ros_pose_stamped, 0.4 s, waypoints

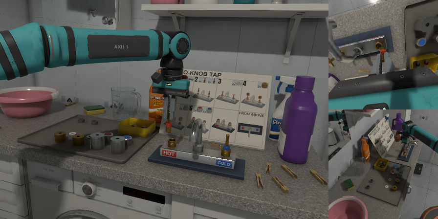R 668 -326 147, 1 1 -100, -9 100 1, 9. Camera -70 -622 381, 89 38 -26, 40 -91 4
pose: {position: {x: 0.6685, y: -0.3257, z: 0.1470}, orientation: {x: -0.044, y: 0.999, z: 0.004, w: 0.004}}
gripper: {position: 0.0085}

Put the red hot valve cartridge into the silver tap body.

pose: {position: {x: 0.6636, y: -0.3435, z: 0.1339}, orientation: {x: -0.045, y: 0.999, z: -0.001, w: 0.002}}
gripper: {position: 0.0000}
